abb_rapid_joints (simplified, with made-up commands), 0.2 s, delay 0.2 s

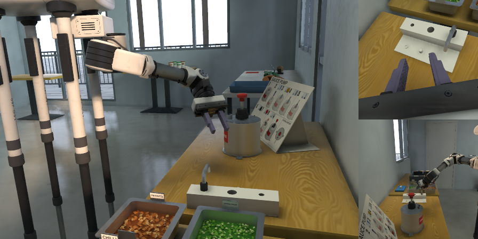R joints 88 97 -106 124 -141 91 114, 641 -350 184, 25 -73 -63, -95 -32 -1, 38. Torso joints 672. Base. Camera 519 -1324 467, -1 97 -25, 100 0 -5
MoveAbsJ [88.3,96.6,-106.2,124.1,-141.5,91.3,114.2], v10, fine, tool0;
g_MoveTo 38.1;
Set_torso [672.0];
Set_base [0.0,0.0,0.0];

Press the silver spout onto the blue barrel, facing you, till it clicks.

MoveAbsJ [88.1,92.1,-108.5,113.0,-140.3,96.7,119.9], v300, fine, tool0;
Set_base [0.0,-0.1,0.0];
